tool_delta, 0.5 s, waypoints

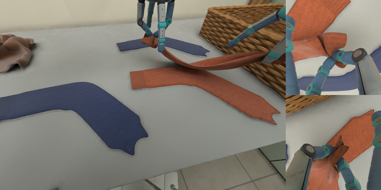R 271 120 198, 21 96 16, -75 27 -61, 0, tips 0 -9 122, 76 0 122, 0 5 118, -77 0 122. L 31 122 315, -1 100 0, -99 -1 -16, 0, tips 0 8 120, 76 0 122, 0 -4 119, -76 0 122. Base. Head 9 52. Camera 224, 0 78 62, 100 0 0

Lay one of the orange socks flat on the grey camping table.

R527523539500500500499t500521484i500500500m500476480r500500500 L530498544500500500500t500482487i500500500m500523480r500500500 B500500500 E501500
